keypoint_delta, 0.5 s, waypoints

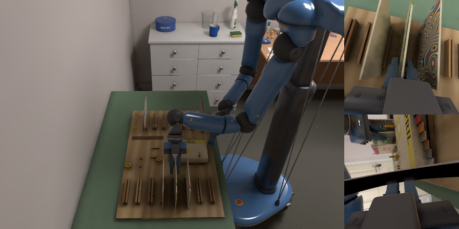R 188 906 943, -40 26 -88, -5 95 31, 15. L 13 889 746, 0 77 -64, -100 -1 -1, 17. Base. Camera 973, 0 62 79, 100 0 0

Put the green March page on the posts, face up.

R500500500 L499498499518500501484500500 B500500500
